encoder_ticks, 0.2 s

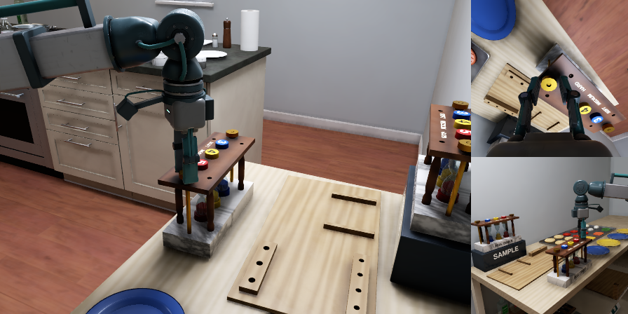R joints -28 99 91 91 0 -99 160, 607 299 172, -1 -1 -100, -75 66 0, 35. Torso joints 693. Base. Camera 936 -220 488, -37 82 -43, 91 42 1
1726,3171,91,91,2045,918,3864,35,693,0,0,2048

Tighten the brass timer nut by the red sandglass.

1725,3172,91,91,2042,920,3563,35,692,0,0,2048
